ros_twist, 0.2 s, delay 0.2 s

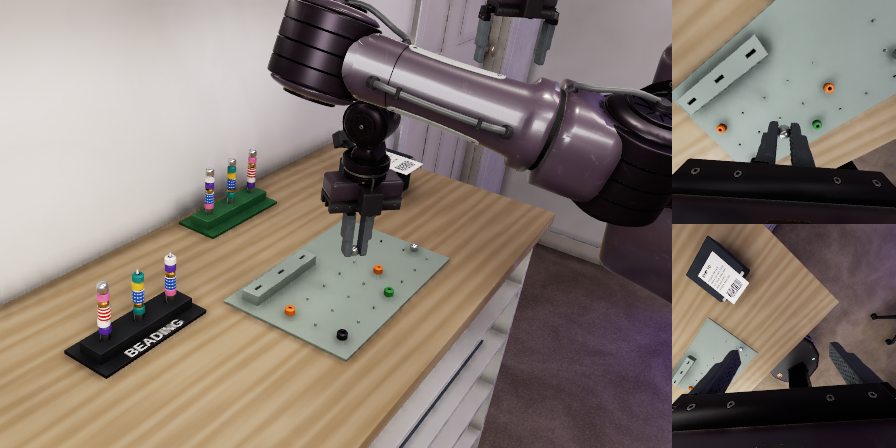R 555 -230 1209, 0 0 -100, -43 -91 0, 110. L 471 173 969, 0 0 -100, -35 -93 0, 14. Base. Camera -205 831 1509, 65 -59 -47, -62 -77 11

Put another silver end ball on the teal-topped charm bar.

right_twist: {linear: {x: 0.000, y: 0.000, z: 0.000}, angular: {x: 0.00, y: 0.00, z: 0.00}}
right_gripper: {position: 0.110}
left_twist: {linear: {x: 0.056, y: 0.232, z: 0.047}, angular: {x: 0.00, y: 0.01, z: 1.04}}
left_gripper: {position: 0.000}
cmd_vel: {linear: {x: 0.000, y: 0.000}, angular: {z: 0.00}}
